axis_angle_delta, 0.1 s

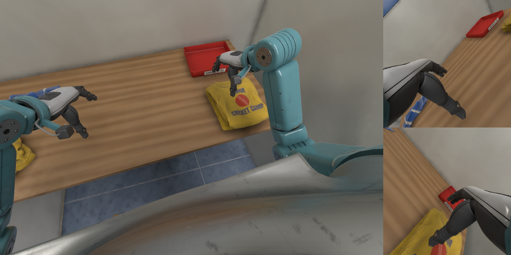R 468 -252 173, 9 1 -100, 99 13 9, 96, tips 15 -12 123, 21 106 124, 4 106 125. L 448 187 192, 13 -4 -99, -96 26 -14, 96, tips 16 12 123, 21 -106 124, 4 -106 125. Base. Head -18 61. Camera 122 -21 565, 45 -15 -88, -31 -95 0

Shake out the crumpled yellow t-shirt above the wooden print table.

right position: 0.0 0.1 0.0; rotation: -0.96 0.16 -0.23 0.1; thumb: 0.0 0.0 0.1; index: 0.0 0.0 0.0; middle: 0.0 0.0 0.0
left position: 0.0 0.0 0.0; rotation: -0.96 0.17 -0.23 0.1; thumb: 0.0 0.0 0.0; index: 0.0 0.0 0.0; middle: 0.0 -0.1 0.1
base: 1.4 5.7 0.0
